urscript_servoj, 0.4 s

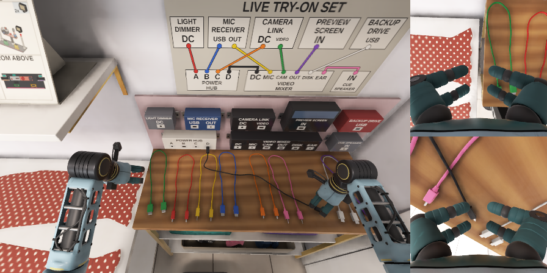R joints -6 34 7 99 33 -96 45, 378 -419 20, -1 -2 -100, 69 -72 1, 24, tips 19 -20 109, 19 20 109, -19 20 109, -19 -21 109. L joints -5 12 2 124 11 -97 95, 437 270 107, 37 0 -93, 0 -100 0, 28, tips 19 22 109, 19 -22 109, -19 -22 109, -19 22 109. Torso joints 833. Base. Head 0 49. Camera 131 -1 671, 66 0 -75, 0 -100 0
servoj([-0.1046, 0.5934, 0.1285, 1.7296, 0.5825, -1.6778, 0.7855]) # right
rq_move(201) # right
set_thumb([0.019, -0.020, 0.109]) # right
set_index([0.019, 0.020, 0.109]) # right
set_middle([-0.019, 0.020, 0.109]) # right
set_ring([-0.019, -0.021, 0.109]) # right
servoj([-0.0938, 0.2014, 0.0303, 2.1675, 0.1924, -1.6862, 1.6616]) # left
rq_move(191) # left
set_thumb([0.019, 0.022, 0.109]) # left
set_index([0.019, -0.022, 0.109]) # left
set_middle([-0.019, -0.022, 0.109]) # left
set_ring([-0.019, 0.022, 0.109]) # left
set_torso([0.833])
set_base([0.000, 0.000, 0.0000])
set_head([0.0014, 0.8478])

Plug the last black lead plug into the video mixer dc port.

servoj([-0.1208, 0.6545, 0.0597, 1.7610, 0.6356, -1.6405, 0.5429]) # right
rq_move(200) # right
rq_move(192) # left
set_base([0.000, 0.000, 0.0002])
